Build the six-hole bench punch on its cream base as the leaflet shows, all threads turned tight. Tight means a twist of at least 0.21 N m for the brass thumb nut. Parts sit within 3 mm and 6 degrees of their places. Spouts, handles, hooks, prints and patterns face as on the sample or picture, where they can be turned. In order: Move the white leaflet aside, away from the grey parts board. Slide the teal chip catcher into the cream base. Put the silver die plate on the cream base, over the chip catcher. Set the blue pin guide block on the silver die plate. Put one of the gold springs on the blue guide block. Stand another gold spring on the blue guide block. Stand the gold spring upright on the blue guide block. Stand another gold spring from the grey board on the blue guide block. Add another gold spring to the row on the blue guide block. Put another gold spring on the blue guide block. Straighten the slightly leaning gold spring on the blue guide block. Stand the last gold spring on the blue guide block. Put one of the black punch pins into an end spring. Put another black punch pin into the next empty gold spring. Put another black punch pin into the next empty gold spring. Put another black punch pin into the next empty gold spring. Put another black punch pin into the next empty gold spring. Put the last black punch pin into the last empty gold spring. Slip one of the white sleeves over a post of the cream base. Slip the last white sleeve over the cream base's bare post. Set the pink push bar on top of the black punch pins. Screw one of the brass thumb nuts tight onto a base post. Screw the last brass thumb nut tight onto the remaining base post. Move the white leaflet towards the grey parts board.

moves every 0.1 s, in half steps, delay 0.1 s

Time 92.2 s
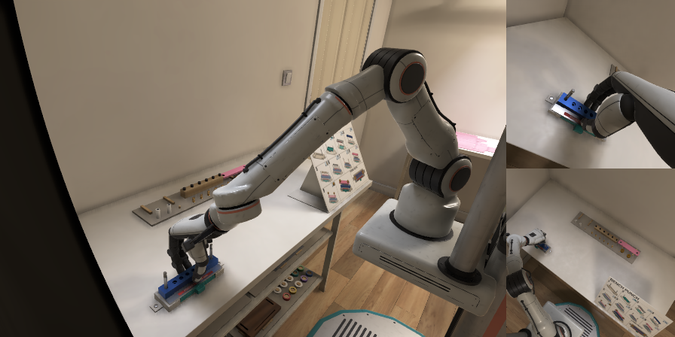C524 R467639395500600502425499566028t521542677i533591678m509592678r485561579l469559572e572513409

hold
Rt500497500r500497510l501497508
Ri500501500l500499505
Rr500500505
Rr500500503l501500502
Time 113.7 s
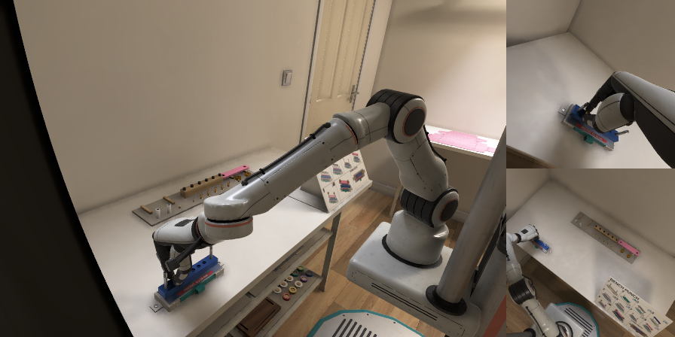C524 R460635386494599510424489564000t522553676i523581678m509564589r486561579l468559572e577534406

Rt500498500
Rt500497500i499503500
Rt500497500m500500501r500500501l500500501
Rm500501505r500499502l500499502
Rt500498500i500501500m500498509r500497509l501497508
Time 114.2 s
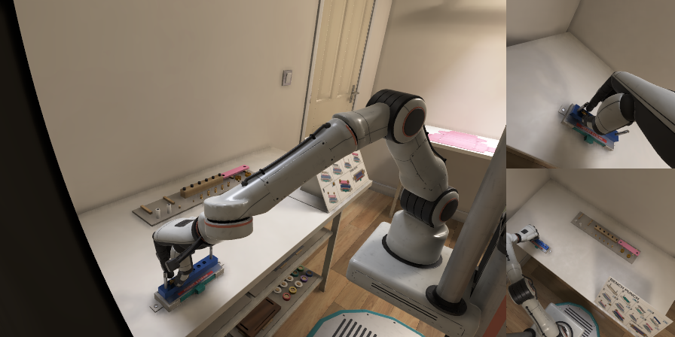C524 R460635386494599510424489564004t521549676i522584678m509564590r486561580l468559572e577534406

Rm499498511r500498506l501498505
Rr500496506l501498508
Rm499500503r500497505l501499506
Rm500500503
Rm500500503r500500503
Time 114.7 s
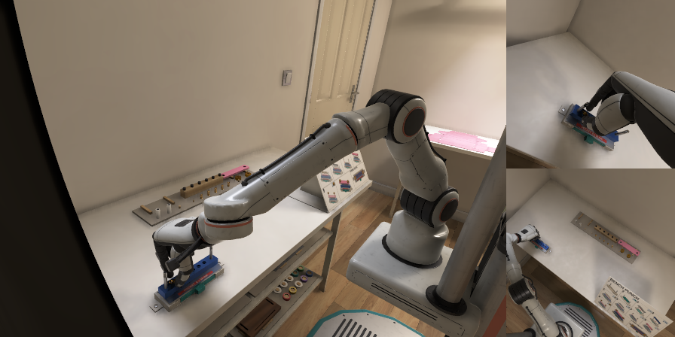C524 R460635386494599510424489564004t521548676i522585678m509562601r486556590l469556583e577534406

R502496501r500501502
R502488501m500500502
R503476502r500501502
R503460510
R501452524
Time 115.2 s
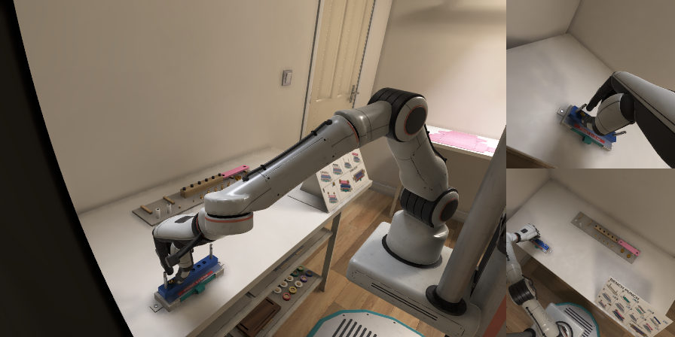C524 R460631386494599510424489564004t521548676i522585678m509562605r486557593l470556584e578533407

R501466554
R501488585
R501498605499500502500l500500501
R500500610
R501504608499500502500
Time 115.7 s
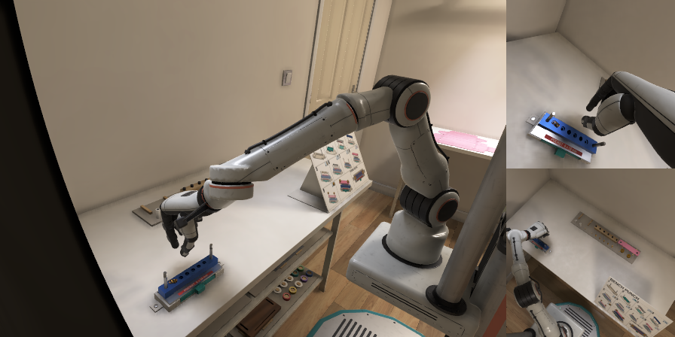C524 R460626406494599509424489564004t521548676i522585678m509562605r486557594l469556585e582527415

R501504608
R501502611
R501502608
R500504610
R501504608499500502500
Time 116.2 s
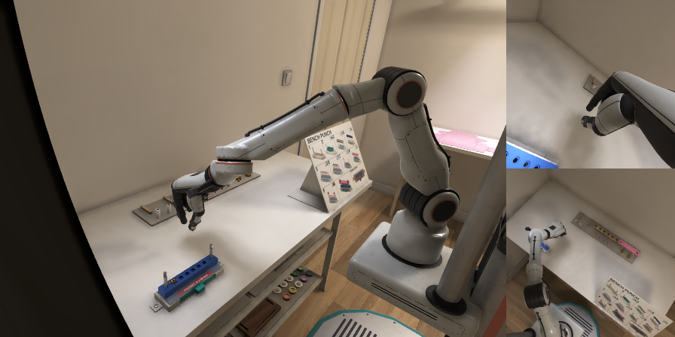C524 R459628436494599508424490564004t521548676i522585678m509562605r486557594l469556585e584523426

R501502608
R503502609
R501502608
R501502608
R501502611500500503500
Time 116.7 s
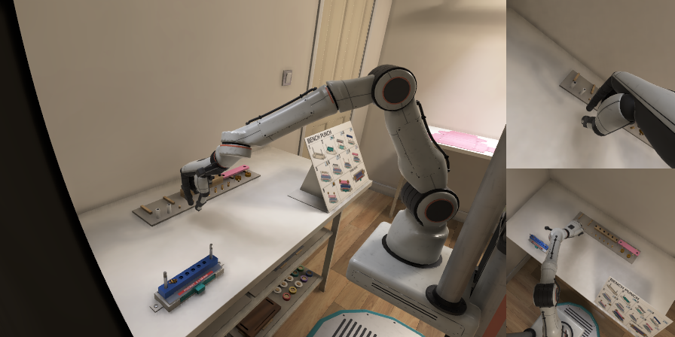C524 R458629465493600507424490564004t521548676i522585678m509562605r486557594l469556585e584523436

R501504611
R502502607
R501500598
R501500582
R501500567500502503500
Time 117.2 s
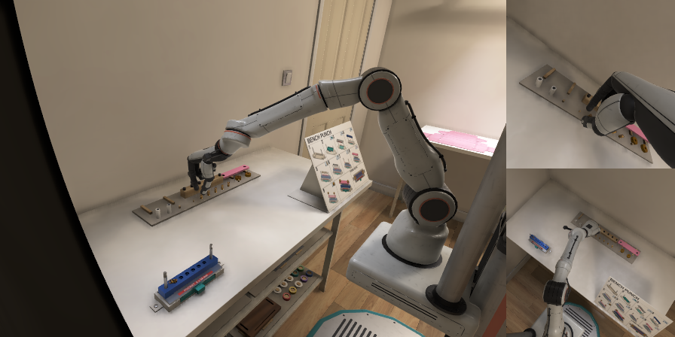C524 R458631493493600507424490564004t521548676i522585678m509562605r486557594l469556585e582525447

R501498547
R502498532
hold
R502498504
hold
